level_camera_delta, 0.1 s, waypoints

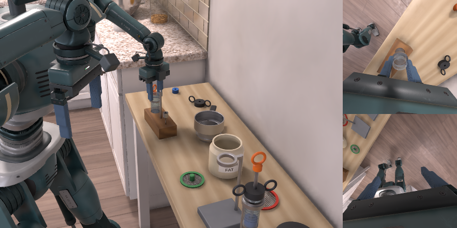R -177 416 705, 0 100 0, -32 0 -95, 110. L -63 731 1391, 1 100 0, 74 0 68, 35. Base. Camera 847, 0 51 86, 100 0 0

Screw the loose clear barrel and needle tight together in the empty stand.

L502443502500500500490 B500500500
